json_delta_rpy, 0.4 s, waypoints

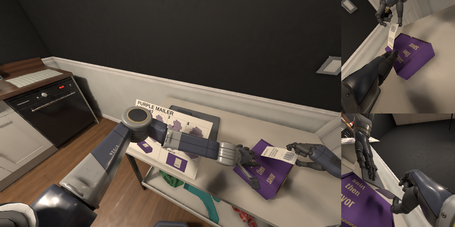R 406 -490 171, 67 30 -68, 47 53 71, 23, tips 17 19 107, 17 69 108, 6 44 74, -10 40 66, -22 39 60. L 379 -294 84, 6 -12 -99, -46 88 -13, 30, tips 55 -104 74, 27 -144 96, 4 -153 102, -18 -145 98, -40 -123 85. Base. Head 3 40. Camera 118 2 615, 76 4 -65, 5 -100 0

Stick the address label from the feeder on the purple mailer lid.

{"right": {"position": {"x": 15.0, "y": 15.3, "z": -28.0}, "rotation": {"roll": 0.0, "pitch": -0.1, "yaw": 0.0}, "thumb": {"thumb_x": -0.1, "thumb_y": 0.1, "thumb_z": 0.0}, "index": {"index_x": 0.0, "index_y": 0.1, "index_z": 0.0}, "middle": {"middle_x": 0.0, "middle_y": 0.0, "middle_z": 0.1}, "ring": {"ring_x": 0.0, "ring_y": -0.8, "ring_z": -0.7}, "little": {"little_x": 0.2, "little_y": 0.0, "little_z": 0.0}}, "left": {"position": {"x": -11.6, "y": 5.2, "z": 1.0}, "rotation": {"roll": 0.8, "pitch": 0.7, "yaw": -0.5}, "thumb": {"thumb_x": 1.5, "thumb_y": 0.3, "thumb_z": -0.1}, "index": {"index_x": 0.0, "index_y": -0.1, "index_z": -0.1}, "middle": {"middle_x": -0.3, "middle_y": 0.6, "middle_z": 0.4}, "ring": {"ring_x": -0.1, "ring_y": 0.1, "ring_z": 0.1}, "little": {"little_x": 0.1, "little_y": 0.3, "little_z": -0.4}}, "base": {"forward": -0.2, "left": 0.4, "turn_left": 0.0}}
